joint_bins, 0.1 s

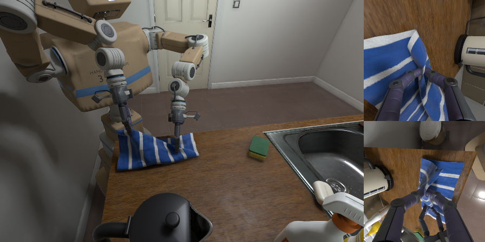R joints 140 7 -116 119 -69 12 50, 405 -159 130, 42 -16 -89, -72 53 -44, 0, tips 0 -7 147, 0 7 148. L joints 96 9 -103 86 -38 -16 -66, 524 -47 34, 47 -52 -71, 47 -53 71, 0, tips 0 6 147, 0 -11 147. Torso joints 467. Camera 850 -376 540, -53 57 -63, 73 69 1

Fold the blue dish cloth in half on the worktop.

128 128 128 128 128 128 128 0 128 128 128 128 128 128 128 129 128 129 128 127 128 0 128 128 128 128 129 128 128
